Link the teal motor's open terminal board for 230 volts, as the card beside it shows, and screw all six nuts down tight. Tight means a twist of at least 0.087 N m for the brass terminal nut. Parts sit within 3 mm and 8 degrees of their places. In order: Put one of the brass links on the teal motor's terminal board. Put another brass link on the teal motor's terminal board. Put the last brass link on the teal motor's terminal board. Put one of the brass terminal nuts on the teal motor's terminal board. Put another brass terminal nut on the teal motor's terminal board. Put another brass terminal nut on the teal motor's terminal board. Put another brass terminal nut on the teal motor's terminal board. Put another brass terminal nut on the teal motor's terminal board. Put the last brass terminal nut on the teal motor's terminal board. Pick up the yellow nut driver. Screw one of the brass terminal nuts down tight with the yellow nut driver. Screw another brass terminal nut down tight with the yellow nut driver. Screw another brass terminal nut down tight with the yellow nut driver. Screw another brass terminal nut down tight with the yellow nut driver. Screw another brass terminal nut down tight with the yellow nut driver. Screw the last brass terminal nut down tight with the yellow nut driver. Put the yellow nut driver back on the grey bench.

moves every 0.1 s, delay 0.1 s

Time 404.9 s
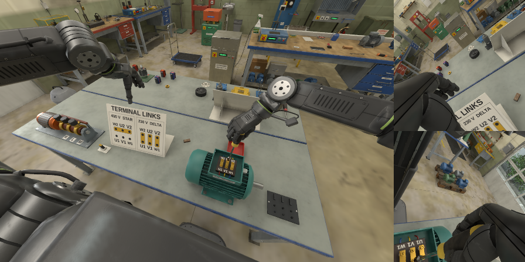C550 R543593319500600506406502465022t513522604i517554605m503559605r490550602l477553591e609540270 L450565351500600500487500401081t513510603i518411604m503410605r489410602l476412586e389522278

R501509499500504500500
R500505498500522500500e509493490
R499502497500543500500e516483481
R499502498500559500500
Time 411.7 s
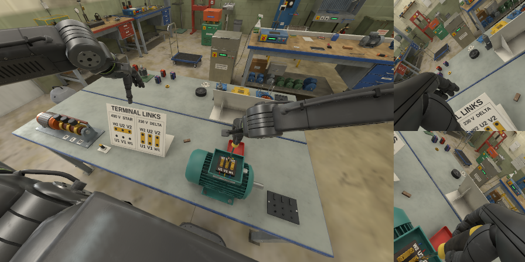C550 R541594321504600496495504600022t512521604i517553605m503559605r489550601l477553591e599512267 L450565351500600500487500401081t513510603i518411604m503410605r489410602l476412586e390522278

R502498496501447501500e517504486
R502497498501450502500e526528491
R502497498501449502500e533556497
R504498498500447502500
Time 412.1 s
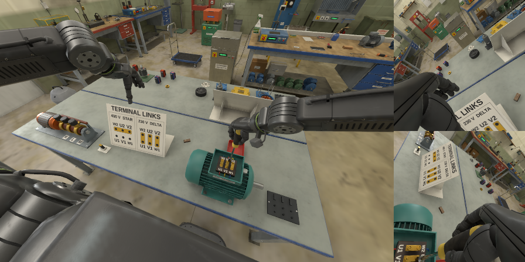C550 R541593319506600499435505576022t512521604i517553605m503559605r489550601l477553591e607514262 L450565351500600500487500401081t513510603i518411604m503410605r489410602l476412586e390522278

R506499498500442501500
R505499498500438501500
R503498498499434502500e487539525
R501498498499440502500e479523527
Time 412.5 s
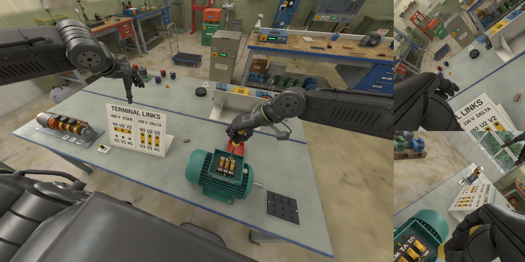C550 R542593320506600503402505520022t512521604i517553605m503559605r489550601l477553591e613534264 L450565351500600500487500401081t513510603i518411604m503410605r489410602l476412586e389522278

R500498498499459502500
hold
hold
hold
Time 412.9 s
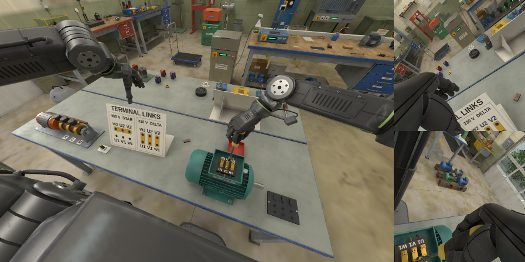C550 R543593319502600504406503466022t512521604i517553605m503559605r489550601l477553591e609540270 L450565351500600500487500401081t513510603i518411604m503410605r489410602l476412586e390522277

hold
R500506498
R499512499
R499514498
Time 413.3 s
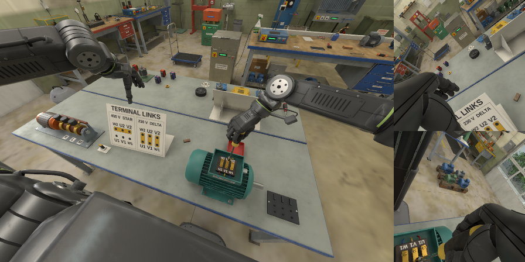C550 R543593319502600504406503466022t512521604i517553605m503559605r489550601l477553591e608540271 L450565351500600500487500401081t513510603i518411604m503410605r489410602l476412586e389522278

R500510498500503500500
R500505498500521500500e509495491
R499502498501542500500e516485482
R498501498501558500500
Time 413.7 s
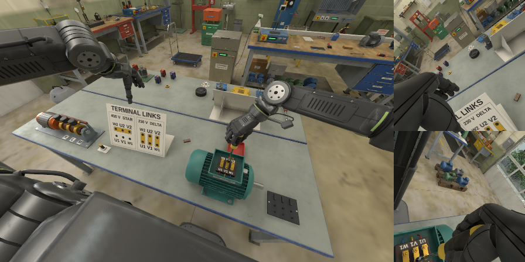C550 R543597319502600503404503472022t512521604i517553605m503559605r489550601l477553591e609542270 L450565351500600500487500401081t513510603i518411604m503410605r489410602l476412586e390522277

R498498498501563500500e510461479
R497498498501559501500e497449486
R497497499501554502500
R497498499500551501500e486463498
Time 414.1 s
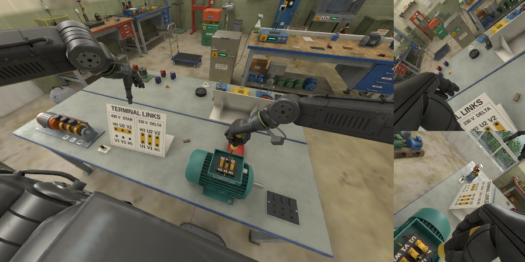C550 R542598320506600501408505539022t512521604i517553605m503559605r489550601l477553591e612530263 L450565351500600500487500401081t513510603i518411604m503410605r489410602l476412586e389522278

R498498499500552501500e491488503
R498498501501555500500
R500498503502560500500
R500498504502563500500e476502525
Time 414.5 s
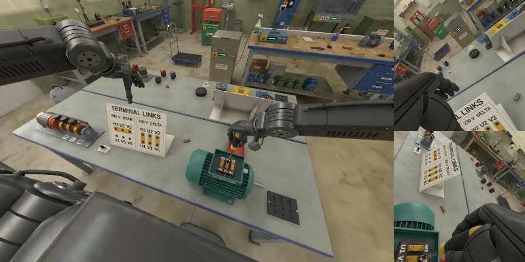C550 R541598319505600497441505580022t512521604i517553605m503559605r489550601l477553591e610521263 L450565351500600500487500401081t513510603i518411604m503410605r489410602l476412586e390522278

R500498503502565500500e463493529
R499498503501565499500e448478530
R500498502501566499500e439473527
R501496502501562498500e442477523
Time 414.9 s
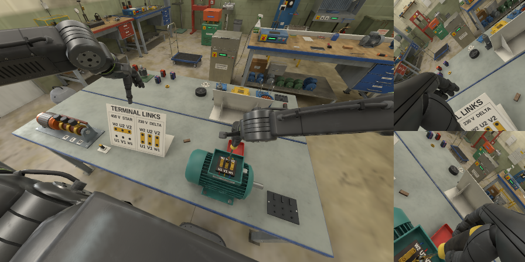C550 R541598321501600496520504598022t512521604i517553605m503559605r489550601l477553591e598520272 L450565351500600500487500401081t513510603i518411604m503410605r489410602l476412586e389522278

R502491500501544498500e461485513
R502485499500520499500e483489502
R502487497500487499500e508491491
R501492496500460500500e526495483
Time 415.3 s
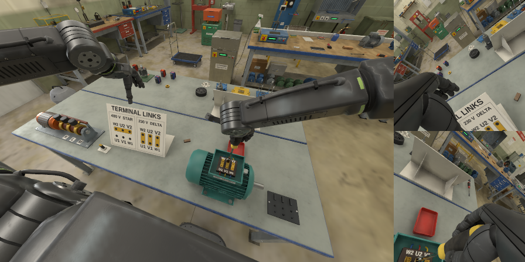C550 R541596322500600496568503573022t512521604i517553605m503559605r489550601l477553591e585513277 L450565351500600500487500401081t513510603i518411604m503410605r489410602l476412586e390521278

R500496494500442500500e539499477
R500498494500436500500e543503474
R500498494500434500500e542506472
R500498494500435500500e536505473
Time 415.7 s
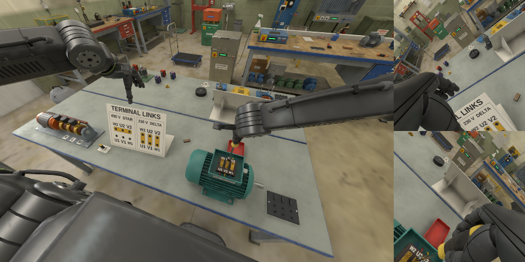C550 R541594321502600496521504598022t512521604i517553605m503559605r489550601l477553591e595512271 L450565351500600500487500401081t513510603i518411604m503410605r489410602l476412586e390522278

R501498494500438500500e530507477
R502498495500443501500e522507483
R503498497501446501500e524523490
R503497499501448502500e530548495
